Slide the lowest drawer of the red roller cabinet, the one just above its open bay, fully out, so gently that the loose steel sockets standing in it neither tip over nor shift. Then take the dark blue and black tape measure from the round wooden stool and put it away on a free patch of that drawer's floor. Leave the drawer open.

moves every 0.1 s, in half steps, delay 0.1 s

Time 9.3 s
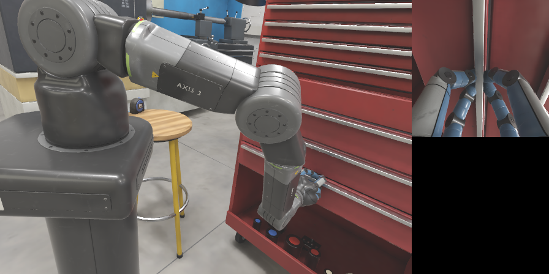C523 R601604423572499569549429449008t500488645i511502646m501511645r491499645e529523347

R466502469
R460502463
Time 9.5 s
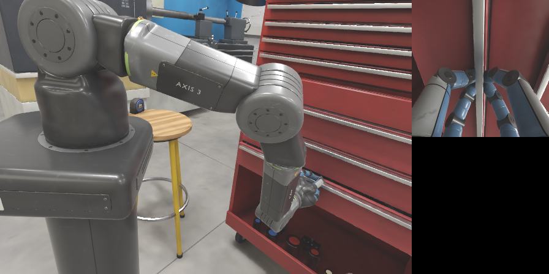C523 R599604421572499570549429449008t500488645i511502646m501511645r491499645e529523346

R456502459
R450502451t501513493i482488489r517509489
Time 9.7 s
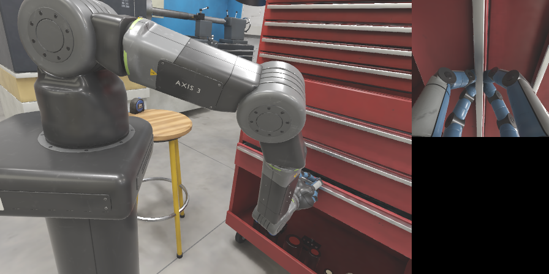C523 R596604418572499570549429449008t500488645i511501645m501511645r491499645e529521343

R445502445
R439502439t501513492
